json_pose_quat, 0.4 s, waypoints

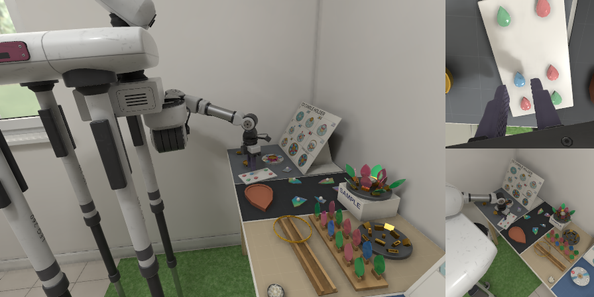R 577 214 51, 1 1 -100, 16 -99 0, 27. Base. Camera 299 -702 546, 14 91 -38, 98 -19 -9
{"arm": {"position": [0.577, 0.214, 0.051], "rotation": [0.002, -0.997, -0.080, -0.005], "gripper": 0.027}, "base": [0.000, 0.000, 0.000]}

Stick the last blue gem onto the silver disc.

{"arm": {"position": [0.577, 0.215, 0.023], "rotation": [0.003, -0.997, -0.074, -0.001]}}
